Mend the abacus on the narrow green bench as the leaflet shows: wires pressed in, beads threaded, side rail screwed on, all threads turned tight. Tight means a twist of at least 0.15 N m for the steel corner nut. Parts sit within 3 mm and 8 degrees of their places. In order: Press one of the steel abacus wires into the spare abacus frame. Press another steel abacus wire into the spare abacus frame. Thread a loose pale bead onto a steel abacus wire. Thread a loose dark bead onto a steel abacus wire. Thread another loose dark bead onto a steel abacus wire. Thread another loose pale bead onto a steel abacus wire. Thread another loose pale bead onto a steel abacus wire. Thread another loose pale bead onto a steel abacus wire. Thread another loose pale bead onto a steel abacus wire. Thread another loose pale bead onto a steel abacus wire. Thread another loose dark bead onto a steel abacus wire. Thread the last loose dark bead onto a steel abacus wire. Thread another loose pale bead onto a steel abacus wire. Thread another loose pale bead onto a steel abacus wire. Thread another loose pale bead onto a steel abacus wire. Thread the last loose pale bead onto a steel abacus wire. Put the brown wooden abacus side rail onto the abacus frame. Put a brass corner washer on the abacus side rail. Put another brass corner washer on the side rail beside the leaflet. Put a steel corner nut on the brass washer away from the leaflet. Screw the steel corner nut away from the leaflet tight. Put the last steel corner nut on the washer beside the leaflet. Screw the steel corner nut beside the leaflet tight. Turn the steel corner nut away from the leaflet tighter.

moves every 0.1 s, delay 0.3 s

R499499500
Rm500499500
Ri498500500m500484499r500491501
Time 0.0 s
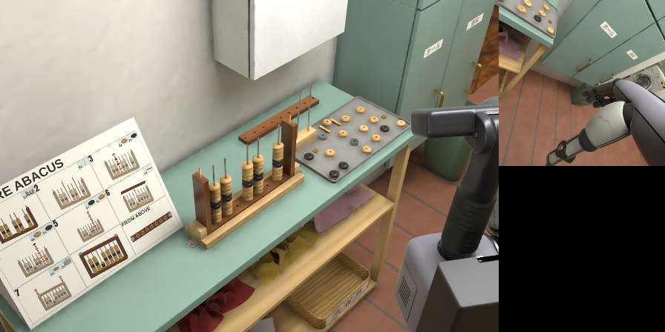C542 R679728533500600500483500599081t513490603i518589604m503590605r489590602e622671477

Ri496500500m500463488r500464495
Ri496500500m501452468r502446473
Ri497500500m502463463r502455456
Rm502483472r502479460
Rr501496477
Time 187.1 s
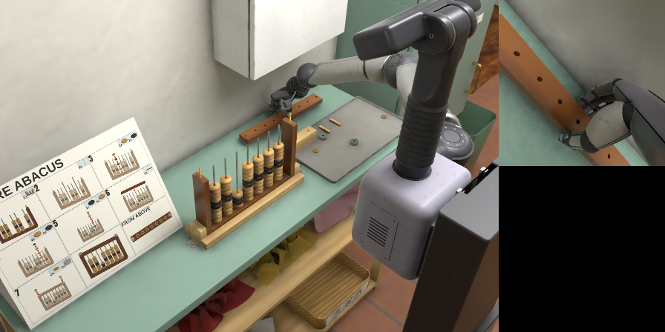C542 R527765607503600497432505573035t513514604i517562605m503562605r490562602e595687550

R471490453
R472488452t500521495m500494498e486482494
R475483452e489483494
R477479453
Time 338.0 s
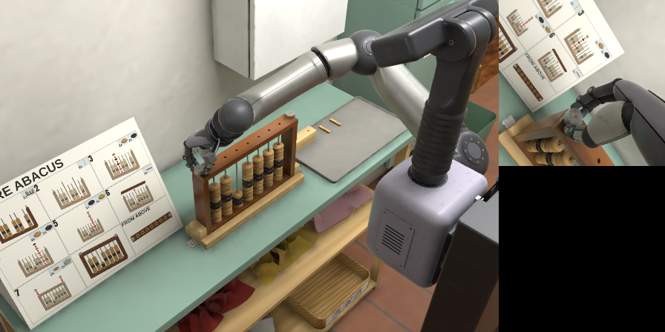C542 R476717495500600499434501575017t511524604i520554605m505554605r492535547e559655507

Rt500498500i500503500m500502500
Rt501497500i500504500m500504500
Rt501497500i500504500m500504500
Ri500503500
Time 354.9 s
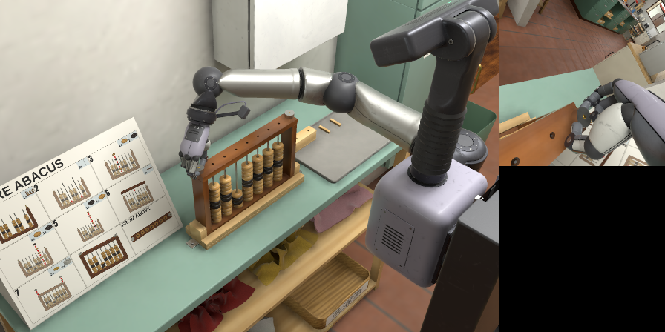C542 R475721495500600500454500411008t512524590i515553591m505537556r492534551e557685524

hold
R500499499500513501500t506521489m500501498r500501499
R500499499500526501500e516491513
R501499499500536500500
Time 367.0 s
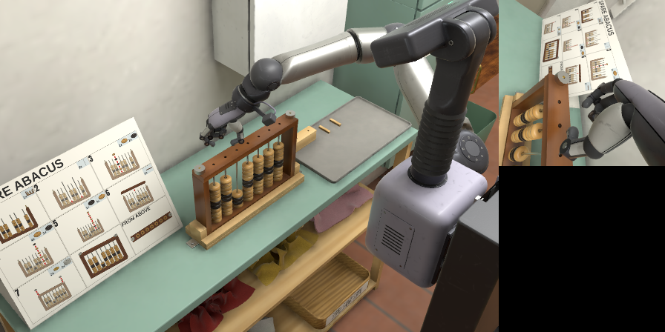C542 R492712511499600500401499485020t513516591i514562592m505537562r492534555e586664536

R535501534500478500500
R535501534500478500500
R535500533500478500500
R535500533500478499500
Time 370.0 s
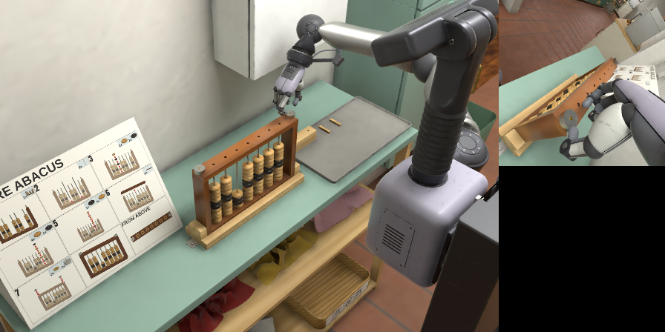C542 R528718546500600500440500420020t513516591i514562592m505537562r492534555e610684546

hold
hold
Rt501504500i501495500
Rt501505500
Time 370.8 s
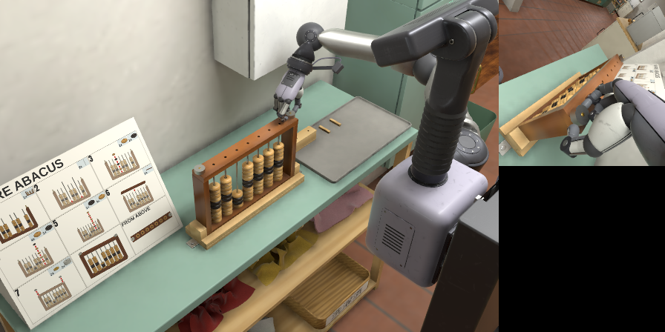C542 R528721546500600500440500420014t514520591i515557592m505537562r492534555e610685546

Rt500503500
R500499499t500502499i501495498
Rt501510495i502486494m500500498r500500498
Rt502517491i504479489m500500497
R500499499500502500500t503520490i505479488r500500497
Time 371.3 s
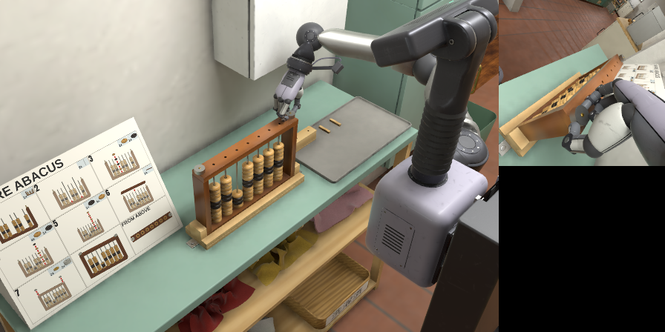C542 R528721546500600500440500420011t514523591i514557591m505537562r492534555e610685546

R500499499500509500500t503520490m500500497
R501498499500517500500i504480488m500500497r500500498
R501499499500523500500r500500498
R500499499500523500500t503520489m500500497r500500498e519501498
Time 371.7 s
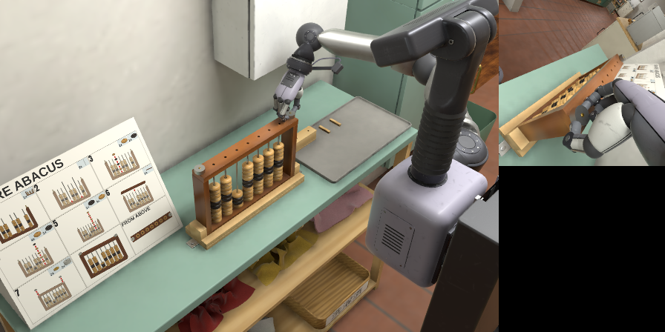C542 R528721546500600500439500421008t514524590i515553591m505537560r492534553e611685546

R500499499500517501500
Rm500500498r500500498
Rm500500498r500500498
hold
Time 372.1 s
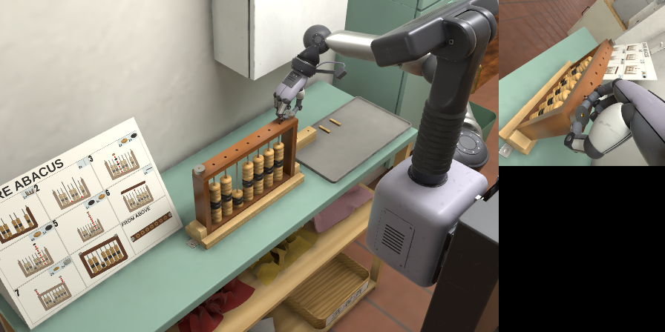C542 R528721546500600500421500439008t512524590i516553591m505537556r492534551e617685545

Rt506520489m500501498r500501498
R500499499501502500500
R500499499501513499500
R500499500500525499500
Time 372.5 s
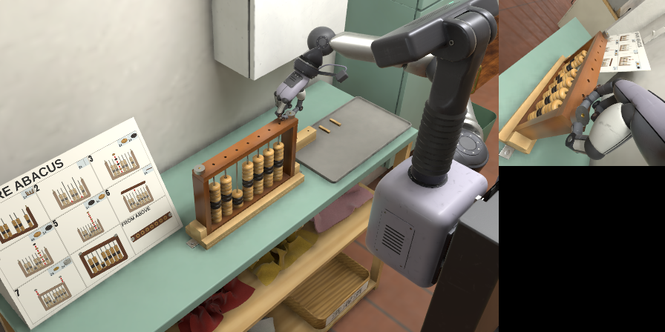C542 R528721546499600500418499443008t512525590i516553591m505537554r492534548e617685545

R500499499500534500500r499501499
R501499499500537501500
R501499499500538501500e517495495
R500499499500536500500
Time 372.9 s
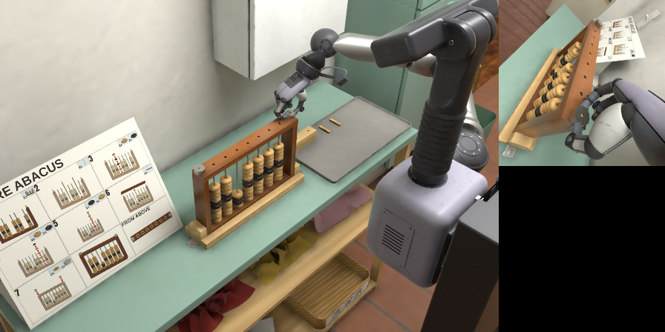C542 R528721546501600500407501464008t512525590i516553591m505538553r492535547e621683544

R500499499500525500500
R500499499500513500500
Rt508520488i503480488
hold
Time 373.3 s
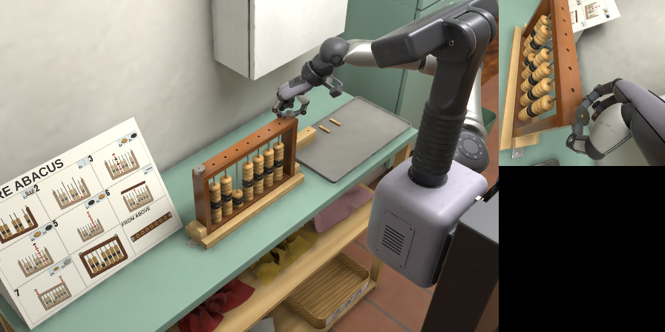C542 R529721546500600500400500505008t510525590i516553591m505538553r491536547e626681543

hold
R500499500500510500500
R500499500500520500500
R500499500500527500500t509520488e499497500
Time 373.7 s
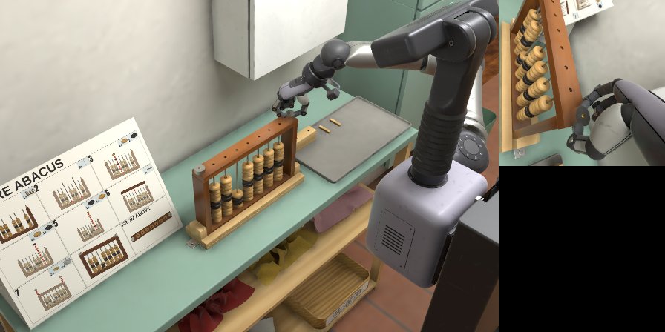C542 R529721546500600500400500508008t510525590i516553591m505538553r491536547e626681543

R500499499500527500500
R500499499500519501500
hold
hold
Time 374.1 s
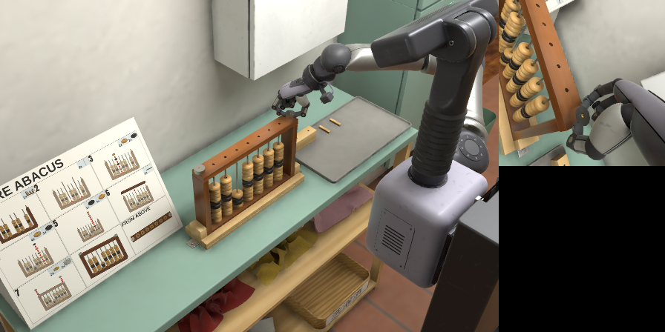C542 R529721546500600500406500534008t511525590i516553591m505538553r491536547e626680543

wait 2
Rt505511495i501489495
Rt499500500i500499500
Rt500498500i500501500
Rt500497500i500502500
Rt501496500i500503499
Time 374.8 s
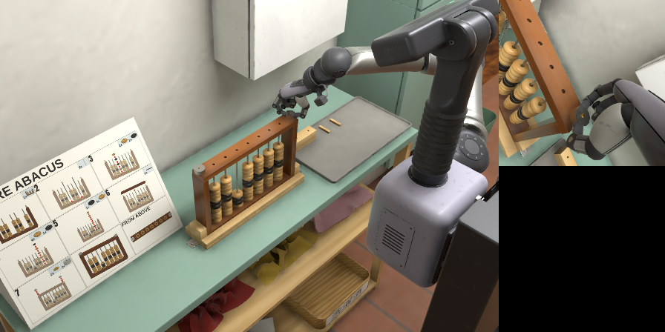C542 R529721546499600500409499541008t510525590i515554592m505538553r491536547e626680543

Rt501493499i499507499m500499502r500499502
R500499499t502493500i498507500m500500505r500499504
Rt503496500i499504500m500500505r500500505
Rt503499500i499501500m500500505r501499505
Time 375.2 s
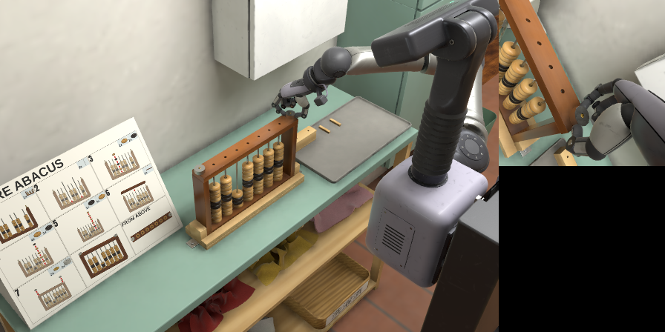C542 R529721547499600500409499542014t510521591i515557592m505538553r491536547e626679543

Rt502501500m500500504r501499504
R499497499m500499504r500499503
R500492499r500499502
R501484498t500492501i499509501
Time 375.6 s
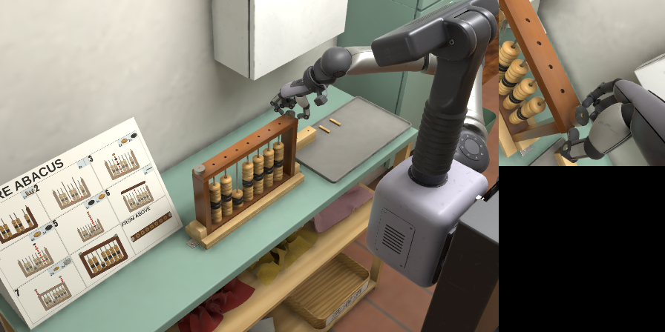C542 R529721547499600500409499542021t513516590i514562591m505537559r491535552e626679543

R503475496t499487506i499513507r500500501
R508471490500502499500r500500501
R515471483500504499500
R523473474500507499500t500497502
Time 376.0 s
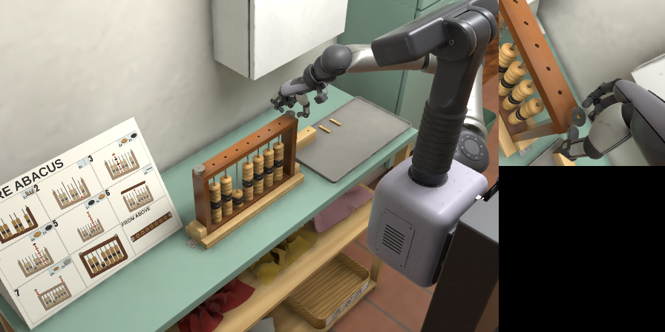C542 R529718546499600500409499542026t513513591i513566592m505536562r492534555e626678542

R531473465500510500500
R534474462500511500500
R533476464500510500500
R526481471500508499500
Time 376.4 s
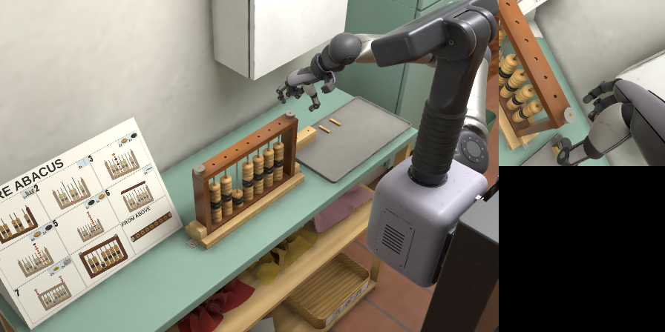C542 R535707540500600500412500547040t512503597i513575598m505536562r492534556e631675540

R518486480500506499500
R510492488
R505496494
Re500503501
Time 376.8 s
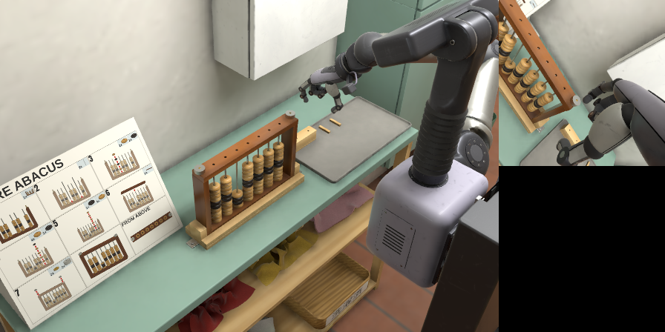C542 R546700528499600500418499557040t513503597i513575598m505536562r492534556e636673537

hold
hold
hold
hold
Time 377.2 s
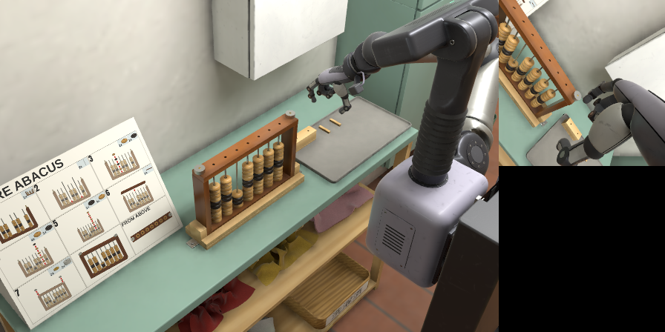C542 R548698526500600500419500559040t513503597i513575598m505536562r492534556e636673537

hold
hold
hold
hold
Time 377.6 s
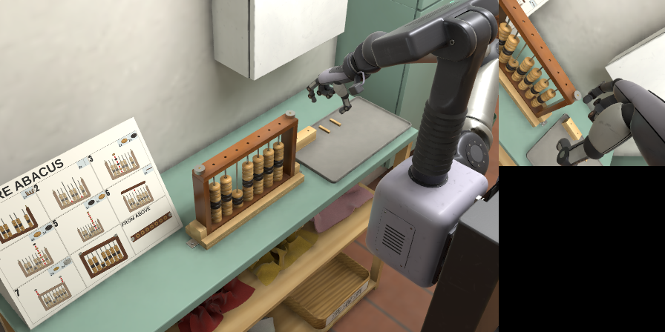C542 R548698526500600500419500559040t513503597i513575598m505536562r492534556e636673537

hold
hold
hold
hold
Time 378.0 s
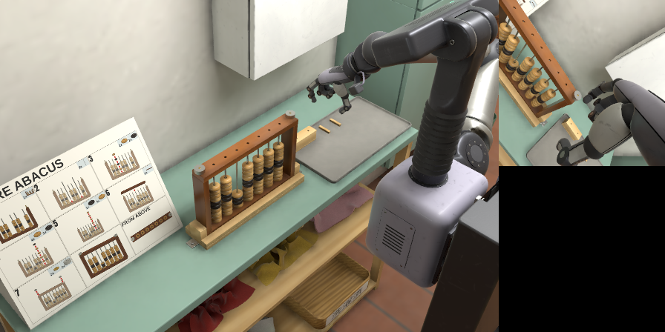C542 R548698526500600500419500559040t513503597i513575598m505536562r492534556e636673537

done
